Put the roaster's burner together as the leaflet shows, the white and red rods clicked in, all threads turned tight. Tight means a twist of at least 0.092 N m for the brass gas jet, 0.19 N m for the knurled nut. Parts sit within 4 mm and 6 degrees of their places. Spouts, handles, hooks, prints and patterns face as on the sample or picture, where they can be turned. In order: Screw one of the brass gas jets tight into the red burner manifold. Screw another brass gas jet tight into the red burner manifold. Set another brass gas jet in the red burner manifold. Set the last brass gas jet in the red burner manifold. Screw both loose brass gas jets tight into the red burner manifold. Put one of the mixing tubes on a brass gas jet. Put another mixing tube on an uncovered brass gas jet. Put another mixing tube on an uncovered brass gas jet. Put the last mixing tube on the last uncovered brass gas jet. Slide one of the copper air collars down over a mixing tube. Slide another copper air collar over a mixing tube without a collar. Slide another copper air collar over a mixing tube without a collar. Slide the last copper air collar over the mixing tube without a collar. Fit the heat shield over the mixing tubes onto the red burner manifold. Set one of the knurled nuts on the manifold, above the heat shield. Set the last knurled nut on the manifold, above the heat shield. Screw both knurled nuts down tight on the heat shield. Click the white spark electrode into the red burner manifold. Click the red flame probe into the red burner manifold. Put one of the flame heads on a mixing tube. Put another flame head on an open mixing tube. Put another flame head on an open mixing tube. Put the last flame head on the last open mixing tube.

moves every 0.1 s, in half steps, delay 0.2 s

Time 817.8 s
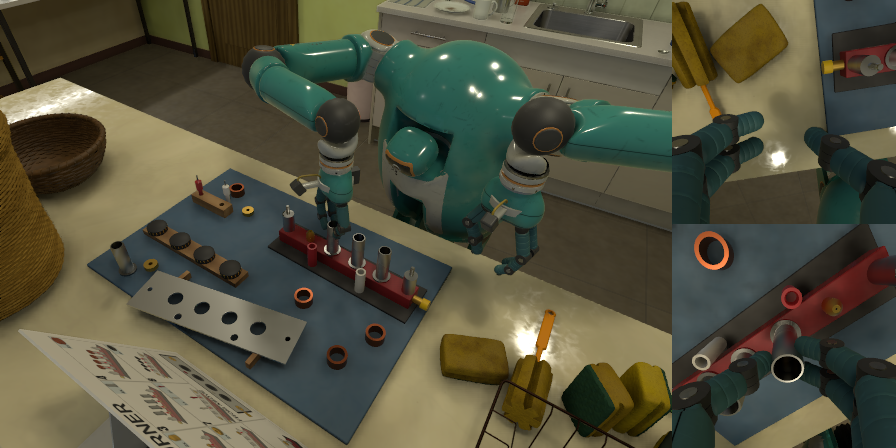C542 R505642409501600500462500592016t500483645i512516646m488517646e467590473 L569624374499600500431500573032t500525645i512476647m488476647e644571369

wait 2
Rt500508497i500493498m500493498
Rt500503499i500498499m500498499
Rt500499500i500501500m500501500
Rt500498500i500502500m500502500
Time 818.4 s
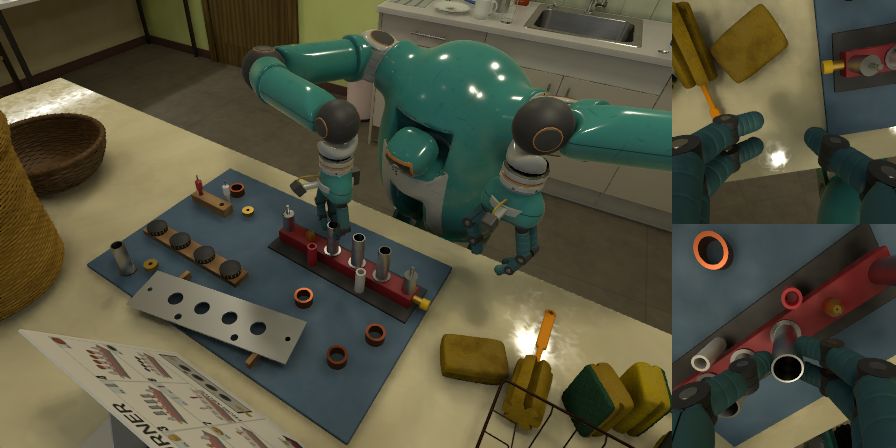C542 R505642409501600500462500592016t500483645i512516646m488517646e467590473 L569624374499600500431500573032t500525645i512476647m488476647e644571369

Rt500497500i500503500m500503500
Rt500496500i500504500m500504500
Rt500495500i500505500m500505500
Rm500503500
Rt500497500
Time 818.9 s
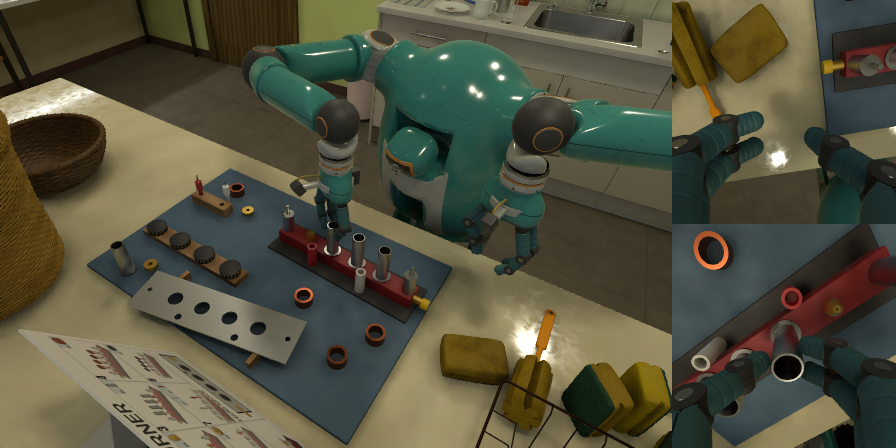C542 R505642409501600500462500592024t500479645i512520647m488521646e467590473 L569624374499600500431500573032t500525645i512476647m488476647e644571369

hold
hold
R501490499
R501476499
R500462500
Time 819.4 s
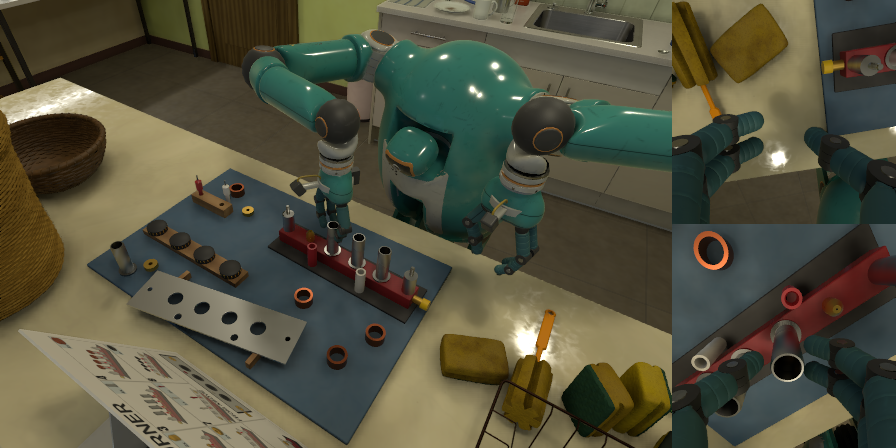C542 R505642409501600500462500592031t500475645i512524647m488523646e467590473 L569624374499600500431500573032t500525645i512476647m488476647e644571369

R499456501501500501500
R500464500
R503476500
R500490500
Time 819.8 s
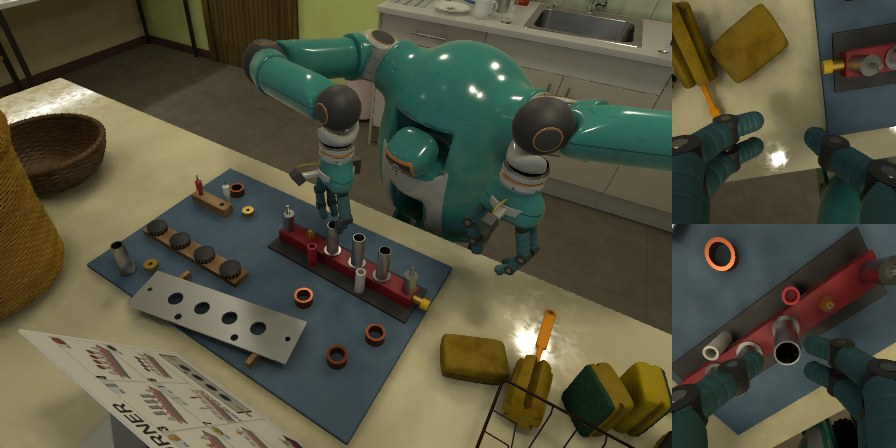C542 R504635409500600500462500592031t500475645i512524647m488523646e468586473 L569624374499600500431500573032t500525645i512476647m488476647e644571369

hold
hold
R500500500
B500500501
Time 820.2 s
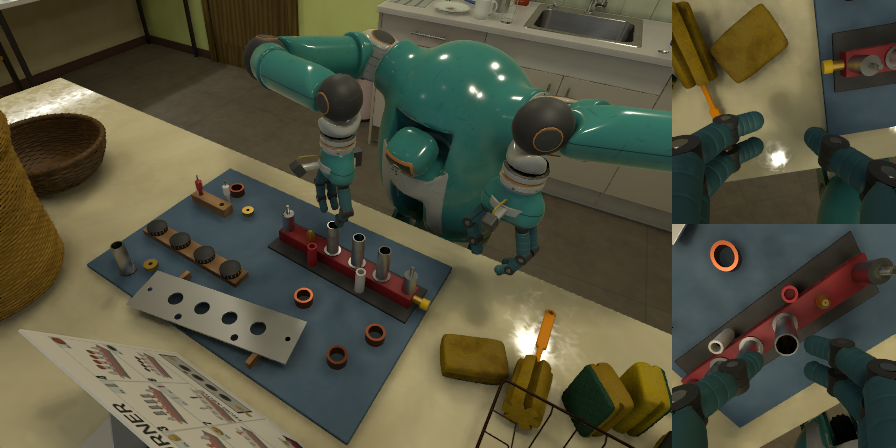C542 R505632409500600500462500592031t500475645i512524647m488523646e468584472 L569624374499600500431500573032t500525645i512476647m488476647e644571369

B500498507
B501496520
B502493535
B503490548
B503488558
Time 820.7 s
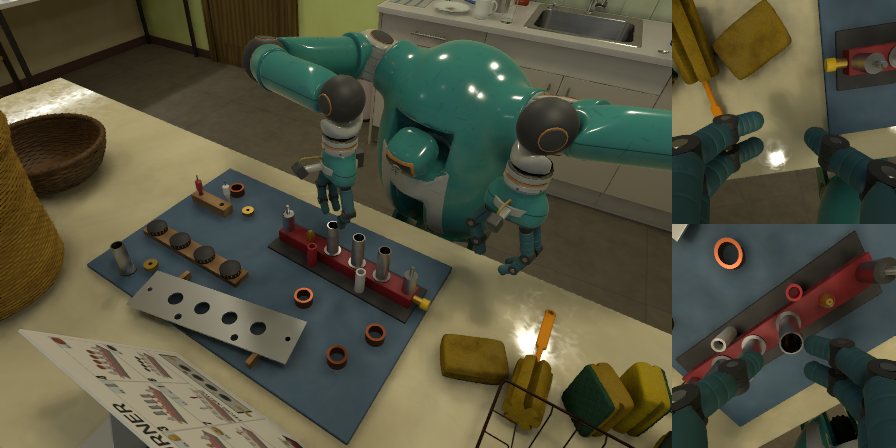C542 R506632408500600500459500591031t500475645i512524647m488523646e468584470 L571624374499600500429500571032t500525645i512476647m488476647e646571371

B504487566
B504486570
B504486572
B504486570
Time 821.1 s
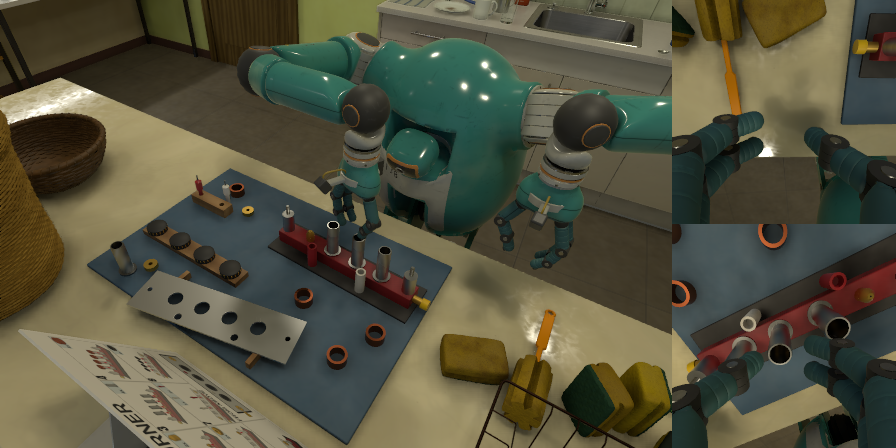C542 R516632400500600500444500583031t500475645i512524647m488523646e468584454 L586623378499600500418500558032t500525645i512476647m488476647e660571387

B504487566
B504488558
B503491548
B502493536
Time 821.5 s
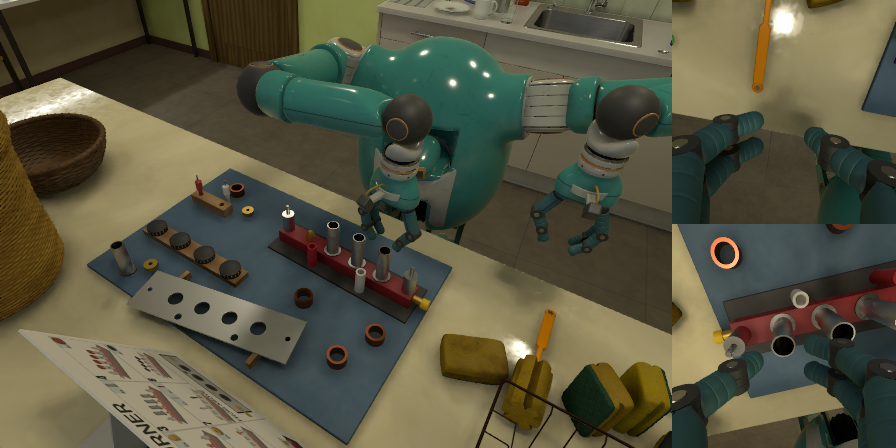C542 R530632392500600501428500569031t500475645i512524647m488523646e472584435 L603623385499600499408499539032t500525645i512476647m488476647e674571410

B501496522
hold
hold
R497500499t500499500i500501500m500501500 B500500500
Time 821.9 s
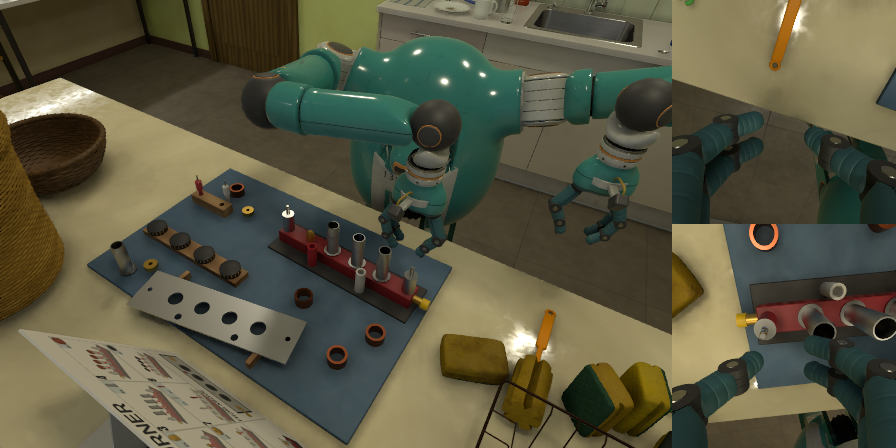C542 R538632389500600500420500561031t500475645i512524647m488523646e475584425 L611624391499600499404499528032t500525645i512476647m488476647e679571424

R484500501500502500500
R465498503500506500500
R439496505500512500500m500501500
R416496508500516500500
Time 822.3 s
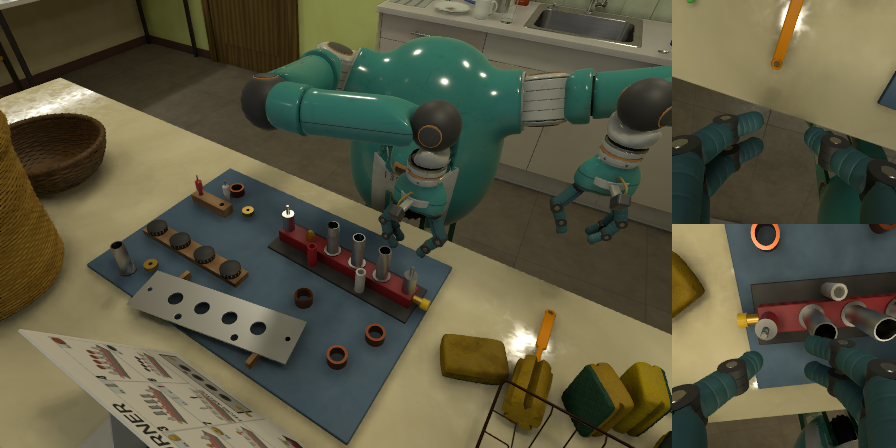C542 R537632389500600500421500561033t500474645i512524647m488524646e474585425 L612624391499600499404499528032t500525645i512476647m488476647e679571424

R400496509500518500500
R394496509500518500500
R394498509502518499500
R394498509502518499500
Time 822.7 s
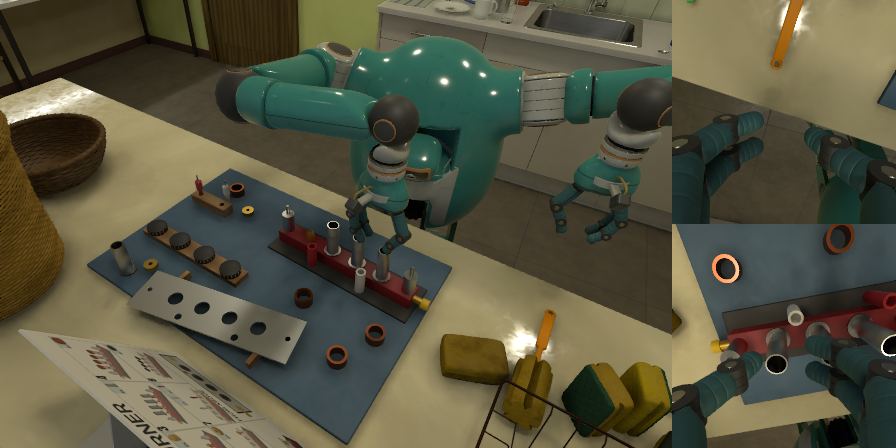C542 R520631390500600500428500569033t500474645i512525647m488525646e461585432 L612624391499600499404499528032t500525645i512476647m488476647e679571424

R394498509500518500500
R394498509500520500500
R393500507500520500500
R393500507500518500500
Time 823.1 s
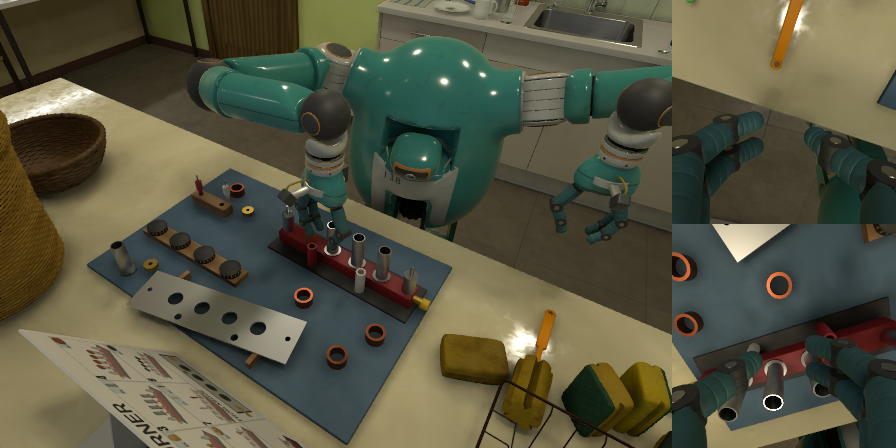C542 R497631393500600500438500578033t500474645i512525647m488525646e445586444 L612624391499600499404499528032t500525645i512476647m488476647e679571424

R394500509500518500500
R394500509500518500500
R394500509500518500500
R396500509500520500500
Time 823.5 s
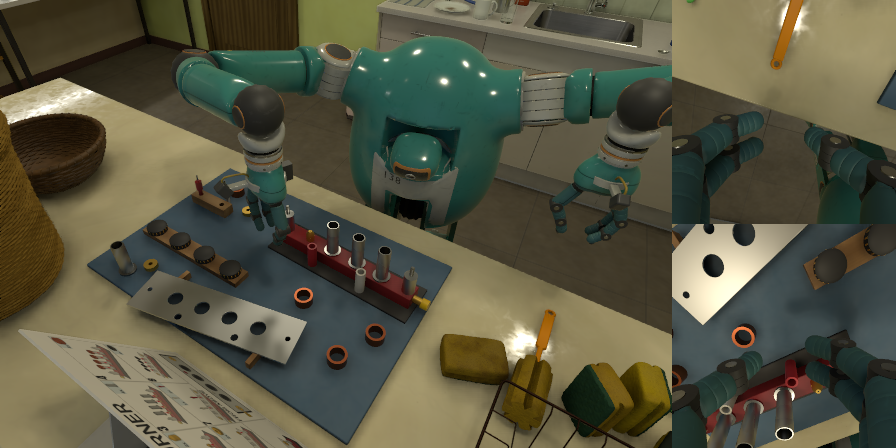C542 R473631395501600500450500587033t500474645i512525647m488525646e435586457 L612624391499600499404499528032t500525645i512476647m488476647e679571424

R394500509500520500500
R394500509501518502500
R394504509501518502500e489494531
R394508509500520500500
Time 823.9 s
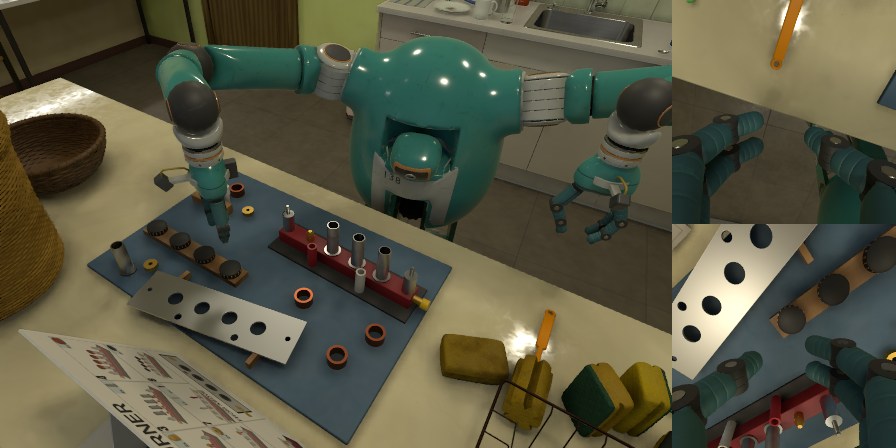C542 R450631397502600500463501593033t500474645i512525647m488525646e430587467 L612624391499600499404499528032t500525645i512476647m488476647e679571424

R395512507500520500500
R397522508501518502500
R399528507499518503500
R404530508498518501500
